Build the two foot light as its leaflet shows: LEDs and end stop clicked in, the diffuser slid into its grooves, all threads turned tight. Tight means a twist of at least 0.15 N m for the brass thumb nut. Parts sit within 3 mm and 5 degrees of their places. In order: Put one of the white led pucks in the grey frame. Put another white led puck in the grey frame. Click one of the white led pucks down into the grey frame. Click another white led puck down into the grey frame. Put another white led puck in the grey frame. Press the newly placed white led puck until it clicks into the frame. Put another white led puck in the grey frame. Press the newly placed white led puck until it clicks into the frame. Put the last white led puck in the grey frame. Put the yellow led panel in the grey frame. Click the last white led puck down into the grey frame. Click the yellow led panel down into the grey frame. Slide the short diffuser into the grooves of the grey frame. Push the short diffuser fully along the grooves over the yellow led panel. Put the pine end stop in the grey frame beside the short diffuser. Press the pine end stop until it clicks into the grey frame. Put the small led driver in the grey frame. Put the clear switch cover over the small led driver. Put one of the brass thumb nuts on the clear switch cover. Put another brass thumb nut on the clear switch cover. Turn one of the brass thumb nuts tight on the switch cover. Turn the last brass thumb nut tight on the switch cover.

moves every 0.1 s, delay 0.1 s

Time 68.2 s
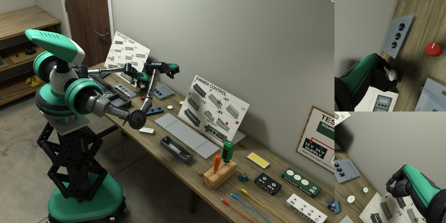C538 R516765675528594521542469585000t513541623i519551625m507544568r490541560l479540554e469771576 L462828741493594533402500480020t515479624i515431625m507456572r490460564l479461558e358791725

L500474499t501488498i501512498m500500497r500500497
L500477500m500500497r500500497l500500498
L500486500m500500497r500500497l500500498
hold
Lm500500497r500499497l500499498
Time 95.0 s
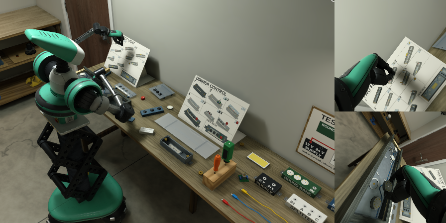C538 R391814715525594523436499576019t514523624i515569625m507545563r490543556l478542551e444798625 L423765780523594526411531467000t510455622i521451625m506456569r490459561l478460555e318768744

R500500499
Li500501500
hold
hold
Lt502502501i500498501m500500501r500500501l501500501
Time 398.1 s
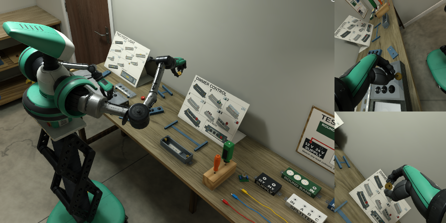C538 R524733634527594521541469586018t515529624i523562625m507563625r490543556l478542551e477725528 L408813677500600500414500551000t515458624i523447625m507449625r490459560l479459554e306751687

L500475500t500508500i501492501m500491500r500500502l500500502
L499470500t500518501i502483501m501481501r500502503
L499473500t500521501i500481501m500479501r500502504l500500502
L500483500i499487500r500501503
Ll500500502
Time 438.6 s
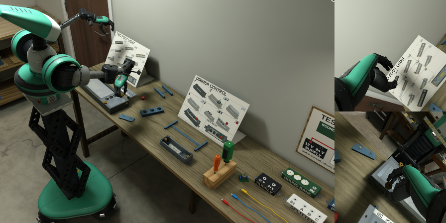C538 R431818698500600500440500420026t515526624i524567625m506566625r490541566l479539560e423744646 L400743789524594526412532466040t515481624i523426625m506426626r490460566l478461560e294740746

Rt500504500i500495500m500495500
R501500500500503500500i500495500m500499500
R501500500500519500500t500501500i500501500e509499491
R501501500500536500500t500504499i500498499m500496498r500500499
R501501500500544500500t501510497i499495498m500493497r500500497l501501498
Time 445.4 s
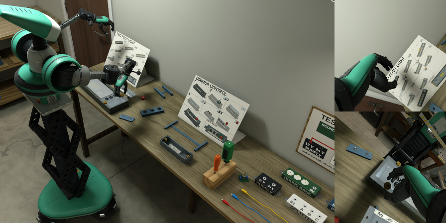C538 R430816698500600501437500422037t516520624i524573625m506573625r490540566l478540559e426743643 L400744789524594526412532466040t515481624i523426625m506426626r490460566l478461560e294740746

hold
R501500499
hold
hold
R500503499m500499500
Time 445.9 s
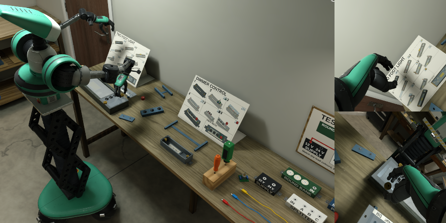C538 R431816698500600500440500420037t516520624i524573625m506573625r490540566l478540559e424743645 L401743788524594526412532466040t515481624i523426625m506426626r490460566l478461560e294740746

R500505499t499504500i500496500m500495500
R500504499
Rt500504500i500496500m500495500
Rt500504500i500496500m500495500
Ri500496500m500495500
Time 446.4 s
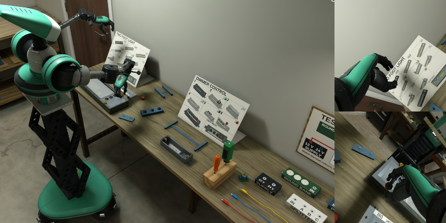C538 R431818698500600500440500420028t515525624i524568625m506567625r490540566l478540559e424743645 L400743788524594526412532466040t515481624i523426625m506426626r490460566l478461560e294740746

Rt500503500i500496500m500495500
R500499500500503500500t500504500i500496500m500495500
R500500500500519500500i500496500m500501500
R500500500500536500500t500501500i500496500m500501499
R501500499500544500500t500502500i499499500m500497499
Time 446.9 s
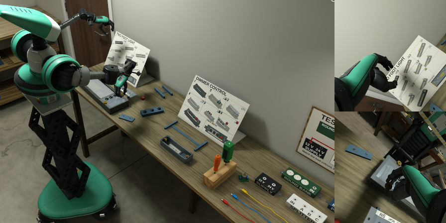C538 R430818698500600500426500433020t515528624i524563625m506564626r490540566l478540559e425744644 L400743789524594525412532466040t515481624i523426625m506426626r490460566l478461560e294740746

R501500499501545500500t501508498i499497499m500493498r500501498l501500499e524509461
R500500499501545500500t502513496i498495498m500491497r500500497l501500497
R500500499501545500500t502513496i499494498r500500497
R500500500500545501500m499491497r500500497l501500498e516508453
R501499500500546501500r500500497l500500498
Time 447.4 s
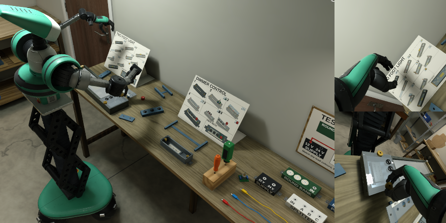C538 R430818697501600500400501509017t515530624i524562625m507563625r491540563l479540556e436749624 L400743788524594525412532466040t515481624i523426625m506426626r490460566l478461560e294740746

R501499499501546500500t501512497r500500497l500500498
R501499499501545500500m500492497r500500497l500500498
R501499499501545500500
R501500499500545500500r499501498l500501498e505495466
R500500499500544500500
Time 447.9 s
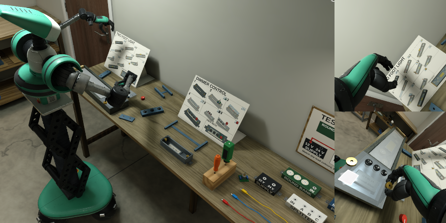C538 R430818697500600500440500580017t515531624i524562625m506563626r491540559l479540554e441751601 L400743789524594525412532466040t515481624i523426625m506426626r490460566l478461560e294740746

R499500499500543499500e493512476
R500500499500544499500r500501498l500501498e484525481
R500500499500545499500
R500500499500546499500
R500500499500546499500t501511497m500490496r500502499
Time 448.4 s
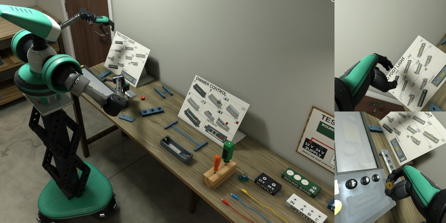C538 R430818697499600500517501599017t515531624i524562625m506564626r490541556l478542551e437758590 L400743789524594525412532466040t515481624i523426625m506426626r490460566l478461560e294740746

R501500499500546499500
R501500499500546499500
R500500499499546499500
R500500499499546499500
R500500499499545499500
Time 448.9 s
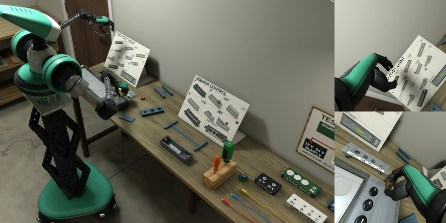C538 R430818698499600501585500553017t516531624i524562625m507563625r490543555l478542551e426771598 L400743789524594526412532466040t515481624i523426625m506426626r490460566l478461560e294740746

R500500499499543500500e477511537
R499500498499529500500
hold
hold
R500500499500500500500
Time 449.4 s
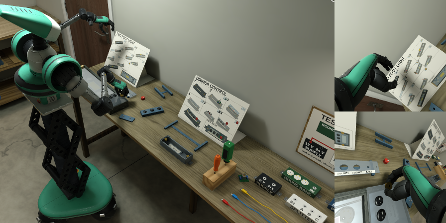C538 R430818698500600500600500505017t515530624i524562625m507562625r490543555l478542551e416776611 L401744789524594525412532466040t515481624i523426625m506426626r490460566l478461560e294740746

hold
Rt500510497i499496499m499494498
Rt500504499i500499499m500498499
Rt500499500i500501500m500501500
Rt500499500i500501500
Rt500498500i500502500m500502500
Rt500498500i500503500m500502500
Rt500495500i500505500m500506500r500499501l500500501
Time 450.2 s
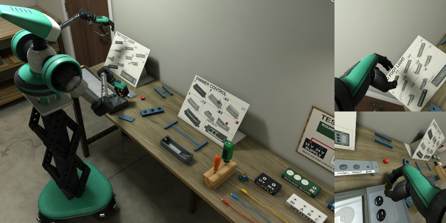C538 R430818697500600500600500505021t515528624i524564625m507564625r490543555l478542551e416776611 L400743788524594526412532466040t515481624i523426625m506426626r490460566l478461560e294740746

Rt500491500i500508500m500509500r500498504l500499504
Rt500491500m500507500r500497505l501497504
Rt500493500m500504500r500499506l500499504
R500499500500499500500l500500503
R499497500500493500500i499501500r500500502l500500503
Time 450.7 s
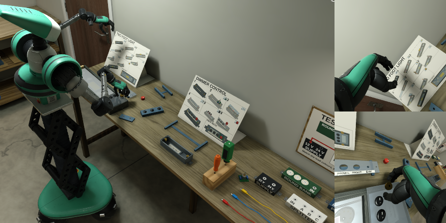C538 R430818697500600500600500505040t515518624i524572625m507573625r490540562l478540556e416776611 L400743788524594526412532466040t515481624i523426625m506426626r490460566l478461560e294740746

R499494500500484500500t500502500r500500502
R500495499500470500500t500503500m500499500r500500502l501500502
R501498499500456500500t500503500r500500502e526485464
R501499498500449500500t500502500r500500502
R500499498500447500500l500499501
